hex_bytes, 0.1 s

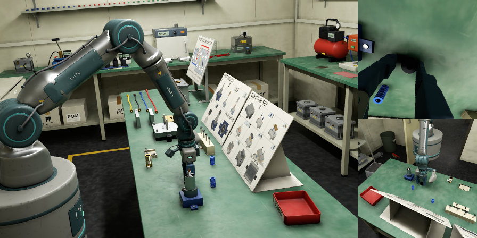R -12 670 1353, -2 100 9, -17 -9 98, 48. Base. Camera 684, -2 30 95, 100 7 0

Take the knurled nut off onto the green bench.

7FF8007F68008008006A8800800800
